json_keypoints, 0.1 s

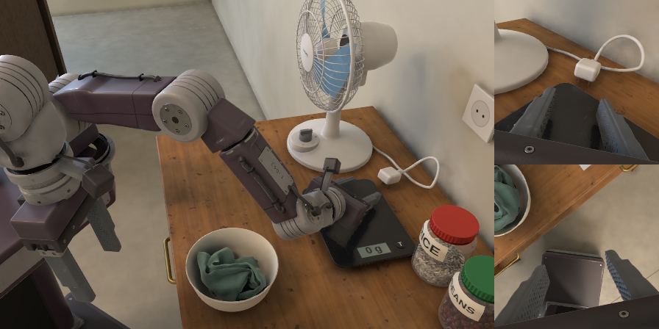R 360 -27 213, 13 5 -99, 35 -94 0, 71. L 564 480 44, 16 90 -41, 98 -20 -7, 52. Camera 729 -243 711, -40 65 -65, 85 53 0
{"right": {"points": [343.9, -33.7, 331.7, 344.1, 15.1, 213.1, 375.4, -69.9, 212.8]}, "left": {"points": [545.2, 371.9, 93.5, 599.2, 472.3, 41.7, 528.9, 486.9, 46.6]}}

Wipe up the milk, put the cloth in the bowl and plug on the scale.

{"right": {"points": [344.2, -33.7, 331.6, 344.4, 14.9, 213.0, 375.7, -70.0, 212.7]}, "left": {"points": [544.0, 370.6, 102.6, 597.7, 471.4, 51.1, 527.3, 485.9, 56.5]}}
